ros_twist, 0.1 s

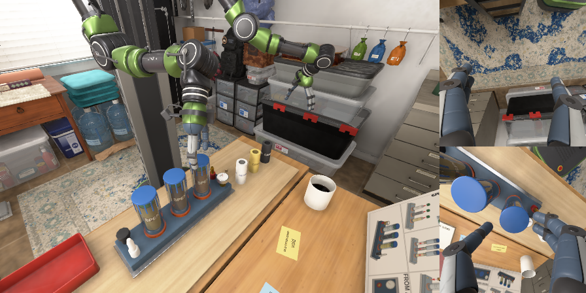R 622 -63 1045, 0 0 -100, -76 64 0, 67, tips 0 -43 146, 12 41 146, -12 41 146. L 442 593 970, 0 0 -100, -100 0 0, 126, tips 0 75 145, 12 -74 147, -12 -74 147. Base. Camera 1014 -248 1383, -68 44 -59, 55 84 -1

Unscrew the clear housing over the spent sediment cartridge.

right_twist: {linear: {x: 0.006, y: 0.000, z: -0.086}, angular: {x: 0.00, y: 0.00, z: 0.00}}
right_gripper: {position: 0.062}
right_thumb: {thumb_x: 0.000, thumb_y: 0.045, thumb_z: 0.007}
right_index: {index_x: 0.000, index_y: -0.044, index_z: 0.000}
right_middle: {middle_x: 0.000, middle_y: -0.044, middle_z: 0.000}
left_twist: {linear: {x: 0.000, y: 0.000, z: 0.000}, angular: {x: 0.00, y: 0.00, z: 0.00}}
left_gripper: {position: 0.126}
left_thumb: {thumb_x: 0.000, thumb_y: 0.000, thumb_z: 0.000}
left_index: {index_x: 0.000, index_y: 0.000, index_z: 0.000}
left_middle: {middle_x: 0.000, middle_y: 0.000, middle_z: 0.000}
cmd_vel: {linear: {x: 0.000, y: 0.000}, angular: {z: 0.00}}
